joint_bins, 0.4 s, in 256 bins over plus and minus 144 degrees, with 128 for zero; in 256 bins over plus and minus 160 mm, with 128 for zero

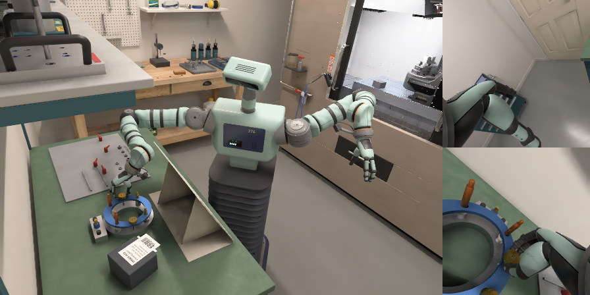R joints 41 87 -36 120 90 -116 144, 452 -427 78, 1 2 -100, 48 -88 -1, 22, tips 13 22 104, 20 57 105, 5 56 105. L joints 77 140 -51 129 126 -80 67, 330 448 304, 0 0 -100, -91 -42 0, 81, tips 13 10 103, 18 -89 104, 3 -90 105. Torso joints 228. Base. Camera 1303 158 882, -85 -18 -50, -24 97 5

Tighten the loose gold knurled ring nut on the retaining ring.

132 126 124 126 134 120 140 22 128 128 128 128 128 128 128 128 128 128 128 128 128 128 128 128 255 128 128 128 128 128 128 128 128 128 128 128 128 128
